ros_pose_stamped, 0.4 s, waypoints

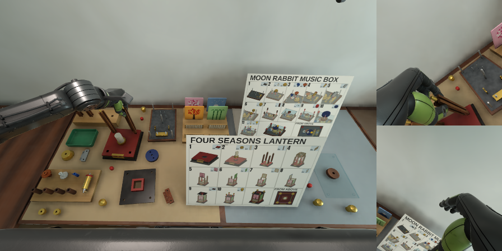R 530 -289 572, -1 0 -100, 100 0 -1, 96, tips 15 -12 123, 21 106 124, 4 106 125, -13 107 122, -28 104 102. L 503 249 194, 3 -1 -100, -100 3 -3, 3, tips 15 -34 124, 16 -59 125, 7 -45 63, -10 -43 56, -22 -42 51. Base. Head 0 55. Camera 96 0 681, 57 0 -82, 0 -100 0
right_pose: {position: {x: 0.5299, y: -0.2895, z: 0.5715}, orientation: {x: -0.707, y: -0.708, z: 0.002, w: 0.002}}
right_gripper: {position: 0.0960}
right_thumb: {thumb_x: 0.0150, thumb_y: -0.0121, thumb_z: 0.1231}
right_index: {index_x: 0.0211, index_y: 0.1057, index_z: 0.1242}
right_middle: {middle_x: 0.0040, middle_y: 0.1064, middle_z: 0.1253}
right_ring: {ring_x: -0.0125, ring_y: 0.1067, ring_z: 0.1216}
right_little: {little_x: -0.0281, little_y: 0.1044, little_z: 0.1022}
left_pose: {position: {x: 0.5025, y: 0.2486, z: 0.1936}, orientation: {x: -0.696, y: 0.718, z: -0.012, w: 0.008}}
left_gripper: {position: 0.0033}
left_thumb: {thumb_x: 0.0149, thumb_y: -0.0336, thumb_z: 0.1239}
left_index: {index_x: 0.0157, index_y: -0.0586, index_z: 0.1255}
left_middle: {middle_x: 0.0067, middle_y: -0.0453, middle_z: 0.0629}
left_ring: {ring_x: -0.0096, ring_y: -0.0427, ring_z: 0.0560}
left_little: {little_x: -0.0217, little_y: -0.0415, little_z: 0.0509}
base: {forward: 0.0000, left: 0.0000, turn_left: 0.000}
head: {pan: 0.001, tilt: 0.960}

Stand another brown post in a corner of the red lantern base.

right_pose: {position: {x: 0.5297, y: -0.2888, z: 0.5718}, orientation: {x: -0.704, y: -0.710, z: 0.005, w: -0.002}}
right_thumb: {thumb_x: 0.0149, thumb_y: -0.0120, thumb_z: 0.1231}
right_index: {index_x: 0.0211, index_y: 0.1056, index_z: 0.1243}
right_middle: {middle_x: 0.0039, middle_y: 0.1063, middle_z: 0.1253}
right_ring: {ring_x: -0.0126, ring_y: 0.1067, ring_z: 0.1216}
left_pose: {position: {x: 0.5023, y: 0.2486, z: 0.1860}, orientation: {x: -0.696, y: 0.718, z: -0.008, w: 0.003}}
left_gripper: {position: 0.0000}
left_thumb: {thumb_x: 0.0161, thumb_y: -0.0473, thumb_z: 0.1198}
left_index: {index_x: 0.0179, index_y: -0.0454, index_z: 0.1207}
left_ring: {ring_x: -0.0097, ring_y: -0.0429, ring_z: 0.0558}
left_little: {little_x: -0.0214, little_y: -0.0415, little_z: 0.0509}
base: {forward: -0.0003, left: -0.0002, turn_left: 0.000}
head: {pan: -0.002, tilt: 0.958}
